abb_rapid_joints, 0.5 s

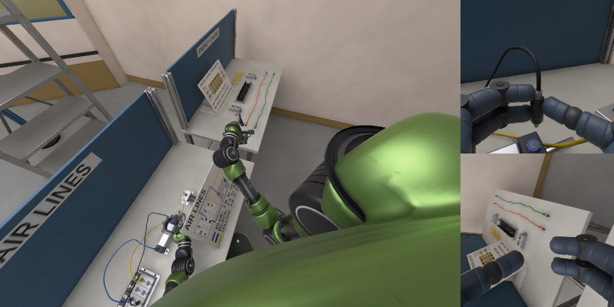R joints -15 -7 131 -68 -59 -153, 517 -307 400, 45 -68 -57, -69 14 -71, 24, tips 0 -21 129, 12 20 130, -12 20 131. L joints -38 -33 86 -147 -36 -117, 376 184 107, 94 35 -6, 34 -94 -7, 7, tips 0 13 128, 12 -11 130, -12 -11 131. Torso joints 816. Base. Camera 95 -30 949, 49 -24 -84, -44 -90 0
T_ROB_R: MoveAbsJ [-14.8,-7.3,130.7,-68.1,-58.9,-153.2], vmax, fine, tool0;
T_ROB_R: g_MoveTo 23.9;
T_ROB_R: Set_thumb [0.0,-21.0,129.1];
T_ROB_R: Set_index [11.5,19.9,130.4];
T_ROB_R: Set_middle [-11.5,20.0,131.0];
T_ROB_L: MoveAbsJ [-38.5,-32.7,85.6,-147.1,-36.3,-116.7], vmax, fine, tool0;
T_ROB_L: g_MoveTo 6.7;
T_ROB_L: Set_thumb [0.0,12.8,128.0];
T_ROB_L: Set_index [11.5,-10.5,129.6];
T_ROB_L: Set_middle [-11.5,-11.4,130.7];
Set_torso [815.9];
Set_base [0.0,0.0,0.0];

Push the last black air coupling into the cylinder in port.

T_ROB_R: g_MoveTo 24.1;
T_ROB_R: Set_thumb [0.0,-20.8,129.0];
T_ROB_R: Set_index [11.5,20.0,130.3];
T_ROB_R: Set_middle [-11.5,20.1,130.9];
T_ROB_L: MoveAbsJ [-37.9,-32.3,84.4,-149.1,-36.6,-114.8], vmax, fine, tool0;
T_ROB_L: g_MoveTo 0.0;
T_ROB_L: Set_thumb [0.0,6.8,125.2];
T_ROB_L: Set_index [11.5,-5.9,127.1];
T_ROB_L: Set_middle [-11.5,-4.8,127.5];
Set_base [0.0,-0.1,0.0];
